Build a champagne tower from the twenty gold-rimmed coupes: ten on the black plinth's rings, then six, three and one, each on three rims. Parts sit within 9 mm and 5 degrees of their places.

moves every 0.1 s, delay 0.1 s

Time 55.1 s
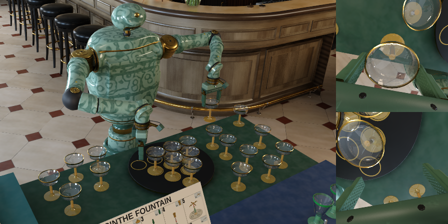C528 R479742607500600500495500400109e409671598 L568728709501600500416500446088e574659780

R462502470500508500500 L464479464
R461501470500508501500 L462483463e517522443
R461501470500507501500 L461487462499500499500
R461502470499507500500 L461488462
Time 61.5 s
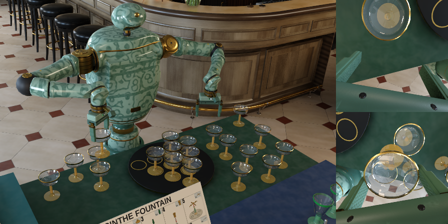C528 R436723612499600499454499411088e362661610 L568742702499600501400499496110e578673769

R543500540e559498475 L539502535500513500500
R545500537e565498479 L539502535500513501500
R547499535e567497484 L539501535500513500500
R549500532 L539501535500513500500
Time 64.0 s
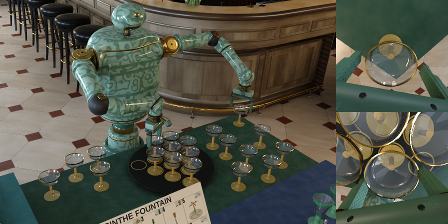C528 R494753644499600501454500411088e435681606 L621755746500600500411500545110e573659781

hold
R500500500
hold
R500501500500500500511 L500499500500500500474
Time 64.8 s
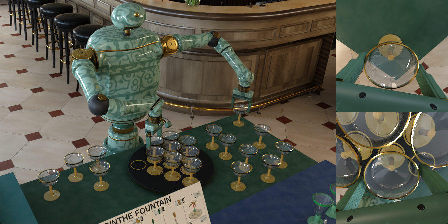C528 R494754645499600501454500411099e435682606 L621756746500600500411500545089e574660781

hold
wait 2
R500492500 L500492500
R499483500 L499483500
R495475497500499500500 L493473498
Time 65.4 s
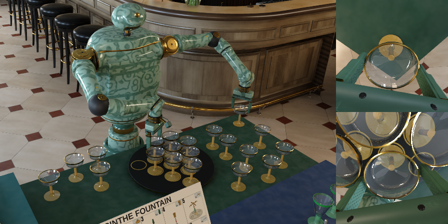C528 R494753644499600501454500411099e435681606 L621755746500600500411500545089e574659781

R490473492500498500511 L485469494
R482479484500498500500 L470475486
R475489479500498500500 L456484479500500500500
R472497476500497500500 L449491474e493487507
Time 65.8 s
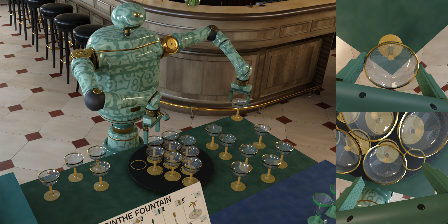C528 R490743641499600501456500410110e431674602 L615745744500600500411500545089e571651785

R471501475500496500500e462503491 L448494472
R471502475500496500500 L449496470499500500500
R471502475500496501500 L450497468
R472501475500496500500 L452495466
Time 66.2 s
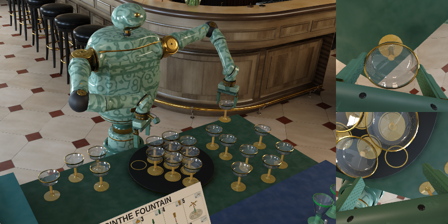C528 R478742631500600501461500408110e415674599 L594742732501600500411500546089e569647787

R472501476500496500500 L453496464
R472501475500496500500 L454496462500500500500
R472502475499496500500 L456496461
R472502475499496500500 L458496459499500500500
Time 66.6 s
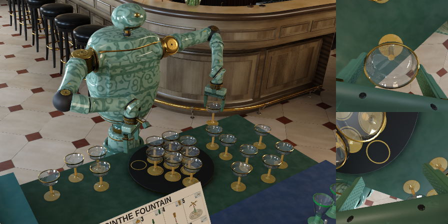C528 R466743620500600501466501406110e399673598 L574741718500600500411500546089e573654782

R471502475500496500500 L459496458499500500500
R471501475500496500500 L461496456
R472501475500497500500 L463495454499500499500e508551447
R472502475499497500500 L464496452e505543440
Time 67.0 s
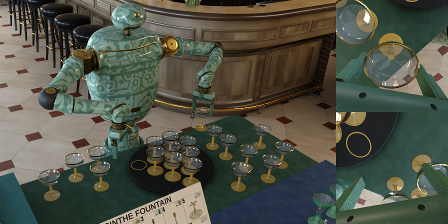C528 R454744610500600500472500404110e384672601 L556740701500600500411500545089e578676769

R472502475499497500500 L466496452
R472503475500497500500 L468498453
R473504476500497500500 L472500457
R477511480 L480507468
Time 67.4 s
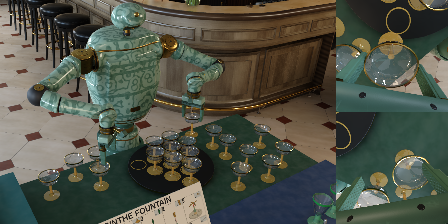C528 R442745599500600500477500403110e372671605 L542739681500600500411500545089e578691743

R483516485499499500500 L488513481
R491512493 L495510493
L498504499499500500500
R499500501500500500500
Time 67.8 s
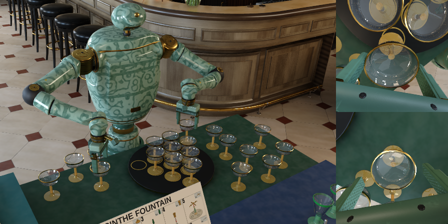C528 R435750593500600500479500402110e367672608 L536742672500600500411500545089e575696731

hold
R500500500
L500499500501500500500
R500504499 L499499498504500500500
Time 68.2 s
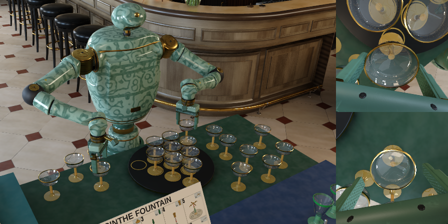C528 R435750593500600500479500402110e367672608 L535743672500600500411500545089e575696732

R500510499 L497501496507500500500
R500514499 L497509496
R500513500 L498518498
R500510501 L500521501500500501500
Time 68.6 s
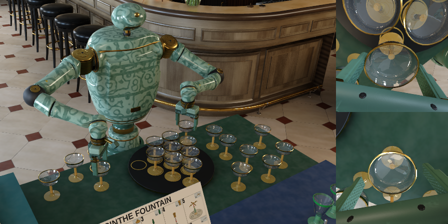C528 R435754592500600500479500402110e368673607 L534744670500600507411497545089e574696727

R500507501 L500518501
R500504500 L500512500e494511504
L499507500
L500503501
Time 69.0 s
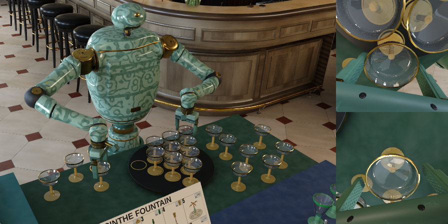C528 R435757592500600500479500402110e369675607 L535752670499600507411496545089e571701729

hold
hold
R500499500500500500474 L500500500500500499521
hold
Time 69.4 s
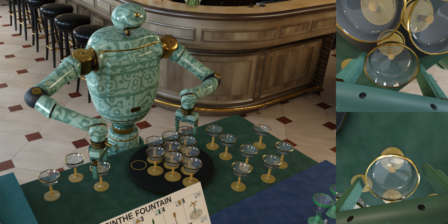C528 R435757592500600500479500402110e369675607 L535753670499600507411496545089e571702729

hold
L500500501500500500500
hold
hold
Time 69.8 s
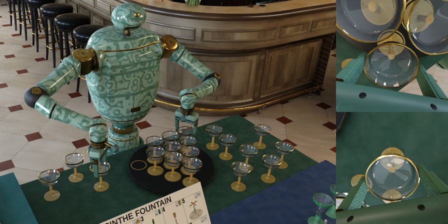C528 R435757592500600500479500402089e369675607 L535753670499600507411496545089e571702729

hold
hold
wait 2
R500492500 L500492500
R500483501 L501483500
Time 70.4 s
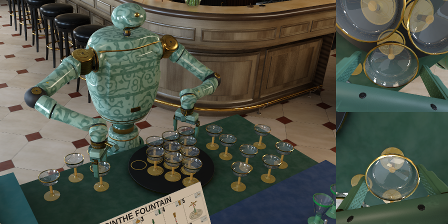C528 R435757592500600500479500402089e369675607 L534753670500600507411496545110e571702729

R504473505500499500500 L507475502500499500500
R510469512500497500500 L514473505499497500500
R523473524500495500500 L524480509499495500500
R534481535500493500500 L532491512499493500500
